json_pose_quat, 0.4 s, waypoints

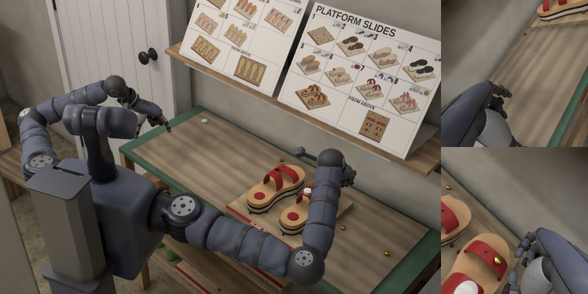R 441 -533 908, 4 4 -100, 98 -19 3, 13, tips 17 28 106, 17 66 108, 7 44 74, -10 40 66, -21 39 59. L 492 111 921, 0 0 -100, -64 77 0, 72, tips 15 12 123, 15 -105 123, 6 -43 74, -10 -41 66, -22 -39 60. Base. Camera -837 -717 1991, 74 32 -59, 39 -92 -1
{"right": {"position": [0.441, -0.533, 0.908], "rotation": [0.001, -0.771, -0.636, -0.027], "gripper": 0.013, "thumb": [0.017, 0.028, 0.106], "index": [0.017, 0.066, 0.108], "middle": [0.007, 0.044, 0.074], "ring": [-0.010, 0.040, 0.066], "little": [-0.021, 0.039, 0.059]}, "left": {"position": [0.492, 0.111, 0.921], "rotation": [0.001, 0.341, -0.940, 0.000], "gripper": 0.072, "thumb": [0.015, 0.012, 0.123], "index": [0.015, -0.105, 0.123], "middle": [0.006, -0.043, 0.074], "ring": [-0.010, -0.041, 0.066], "little": [-0.022, -0.039, 0.060]}, "base": [0.000, 0.000, 0.000]}

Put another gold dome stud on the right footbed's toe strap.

{"right": {"position": [0.387, -0.589, 0.842], "rotation": [0.047, -0.830, -0.551, -0.071], "thumb": [0.017, 0.027, 0.106], "index": [0.017, 0.067, 0.108]}, "left": {"thumb": [0.015, 0.013, 0.123], "middle": [0.006, -0.044, 0.074], "little": [-0.021, -0.039, 0.060]}}
